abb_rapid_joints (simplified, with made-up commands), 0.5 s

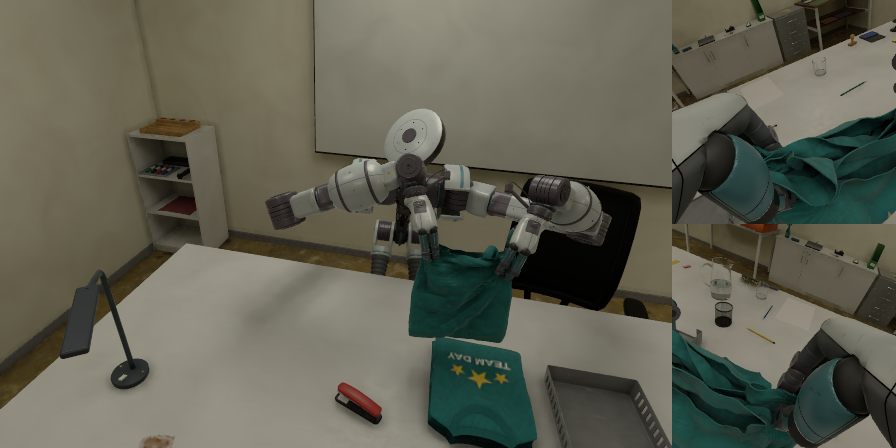R joints 134 28 -64 113 71 -96 86, 675 73 409, 2 28 -96, 100 0 2, 2, tips 22 50 151, 29 72 155, 6 73 154. L joints 123 66 -55 112 90 -82 41, 694 268 390, -2 -27 -96, -98 19 -3, 6, tips 20 -47 152, 30 -73 154, 5 -75 154. Torso joints 291. Base. Camera 1698 -54 1051, -86 -13 -49, -16 99 1
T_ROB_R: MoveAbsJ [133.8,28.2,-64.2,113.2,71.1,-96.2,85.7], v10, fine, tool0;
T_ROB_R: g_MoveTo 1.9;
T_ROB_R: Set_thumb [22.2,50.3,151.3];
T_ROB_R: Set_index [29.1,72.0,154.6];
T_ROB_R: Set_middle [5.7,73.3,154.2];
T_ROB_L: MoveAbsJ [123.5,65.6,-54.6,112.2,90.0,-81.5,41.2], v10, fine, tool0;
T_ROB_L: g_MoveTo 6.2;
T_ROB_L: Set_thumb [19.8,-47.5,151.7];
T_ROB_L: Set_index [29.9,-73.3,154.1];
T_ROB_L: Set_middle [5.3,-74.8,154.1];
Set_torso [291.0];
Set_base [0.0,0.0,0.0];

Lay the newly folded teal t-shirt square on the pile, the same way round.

T_ROB_R: MoveAbsJ [134.6,21.1,-63.9,109.0,79.3,-100.1,92.7], v150, fine, tool0;
T_ROB_R: g_MoveTo 0.3;
T_ROB_R: Set_thumb [25.1,77.3,139.2];
T_ROB_R: Set_index [28.9,50.3,145.6];
T_ROB_R: Set_middle [6.7,62.2,149.1];
T_ROB_L: MoveAbsJ [124.0,68.8,-53.8,108.7,98.3,-91.1,38.4], v150, fine, tool0;
T_ROB_L: g_MoveTo 0.0;
T_ROB_L: Set_thumb [25.2,-76.6,139.1];
T_ROB_L: Set_index [29.5,-52.5,145.6];
T_ROB_L: Set_middle [6.0,-63.6,149.3];
Set_torso [290.1];
Set_base [0.0,-0.1,0.0];
